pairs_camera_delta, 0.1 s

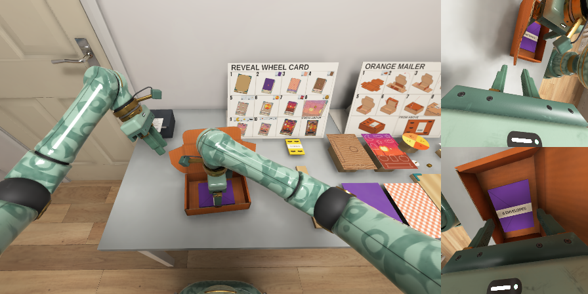R -13 129 580, 0 63 78, -10 -78 62, 90. L -179 0 545, 46 71 54, 11 56 -82, 30. Base. Head 0 51. Camera 593, 0 -63 -78

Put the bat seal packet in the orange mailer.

R: position x=+22 y=-21 z=-23 rotation rx=-0.5 ry=+3.5 rz=+4.3 | L: position x=+0 y=+0 z=+0 | base forward=+0 left=+0 turn_left=+0.0
